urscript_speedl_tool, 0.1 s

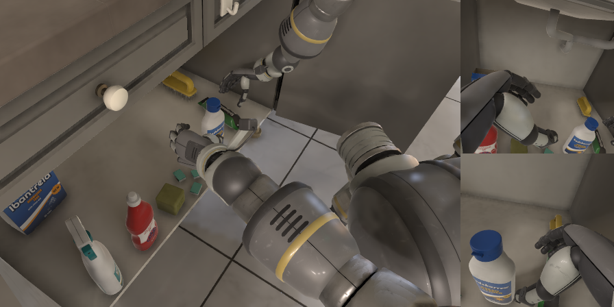R 34 676 761, -38 86 -34, -66 1 75, 65, tips 13 0 104, 18 78 105, 3 78 105, -10 79 102, -24 80 90. L -33 492 443, 16 59 79, 97 6 -24, 53, tips 13 -7 105, 18 -72 105, 3 -73 105, -10 -72 102, -23 -73 92. Camera 869, 4 78 63, 100 -5 0

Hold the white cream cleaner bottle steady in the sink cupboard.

speedl(in_tool([-0.013, 0.010, 0.058, -0.03, 0.10, -0.02]), a=5) # right
rq_move(50) # right
set_thumb([0.000, 0.000, 0.000]) # right
set_index([0.000, 0.000, 0.000]) # right
set_middle([0.000, 0.000, 0.000]) # right
set_ring([0.000, 0.000, 0.000]) # right
set_little([0.000, 0.000, 0.000]) # right
speedl(in_tool([-0.047, -0.013, 0.018, 0.01, -0.04, 0.04]), a=5) # left
rq_move(89) # left
set_thumb([0.000, 0.000, 0.000]) # left
set_index([0.000, 0.000, 0.000]) # left
set_middle([0.000, 0.000, 0.000]) # left
set_ring([0.000, 0.000, 0.000]) # left
set_little([0.000, 0.000, 0.000]) # left
